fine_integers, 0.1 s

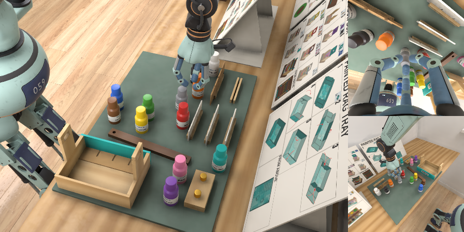R 524 39 116, -4 -3 -100, -13 -99 3, 17, tips 0 -17 147, 14 8 146, -15 9 147. Base. Camera 676 -772 821, -17 68 -72, 97 26 2
52430,3852,11573,31040,-2055,-666,1748,0,-1666,14672,1439,799,14649,-1473,870,14651,0,0,0

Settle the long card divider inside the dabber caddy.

54835,8369,11473,30897,-4499,-647,1713,0,-1615,14674,1443,812,14646,-1517,876,14654,6,6,0
